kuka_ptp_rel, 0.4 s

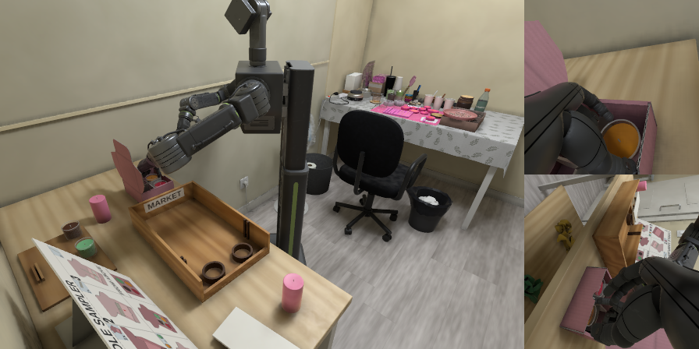R joints 37 55 -56 126 79 -46 -79, 416 -72 146, 57 31 -76, -47 88 0, 34, tips 13 16 104, 20 62 105, 6 63 105, -8 34 55, -18 33 50. L joints 68 39 -100 106 27 -49 94, 511 58 57, -2 -30 -95, -100 7 0, 35, tips 12 -6 104, 12 -69 105, 5 -37 52, -8 -36 47, -18 -35 42. Torso joints 743. Base. Camera 69 1118 682, -3 -86 -51, -100 3 1

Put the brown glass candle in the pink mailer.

R: PTP_REL {A1 -0.04, A2 -0.01, A3 -0.02, A4 0.00, A5 -0.06, A6 0.03, A7 -0.01}
R: GRIP(33.8)
L: PTP_REL {A1 7.40, A2 5.47, A3 2.23, A4 12.24, A5 7.61, A6 -7.80, A7 -0.82}
L: GRIP(34.6)
L: SET_thumb({thumb_x -0.3, thumb_y -1.2, thumb_z 0.0})
L: SET_index({index_x 0.0, index_y -1.2, index_z 0.0})
L: SET_middle({middle_x 0.0, middle_y 1.2, middle_z 6.9})
L: SET_ring({ring_x 0.1, ring_y -0.2, ring_z 3.3})
L: SET_little({little_x -0.3, little_y 1.7, little_z 3.7})
